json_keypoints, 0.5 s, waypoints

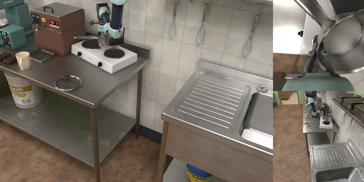R -56 390 147, 3 1 -100, 50 86 2, 5. Base. Camera -174 -1373 932, 17 81 -56, 98 -18 4
{"arm": {"points": [-59.9, 389.3, 267.2, -62.6, 379.7, 147.0, -50.0, 401.2, 147.5]}, "base": [0.0, 0.0, 0.000]}

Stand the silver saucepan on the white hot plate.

{"arm": {"points": [-134.8, 476.9, 270.8, -134.9, 472.0, 150.5, -128.3, 490.9, 151.4]}, "base": [0.1, 0.0, 0.000]}
